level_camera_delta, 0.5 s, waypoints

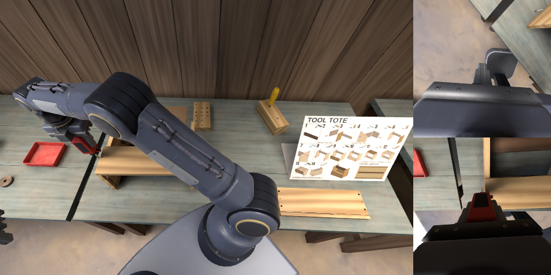R -414 563 355, 0 100 0, 100 0 4, 42. L -506 550 62, -1 100 1, 79 0 61, 0. Base. Head -38 56. Camera 832, 0 83 56, 100 0 0

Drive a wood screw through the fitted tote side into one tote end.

R500509500500500500490 L500500500 B500500500 E500500
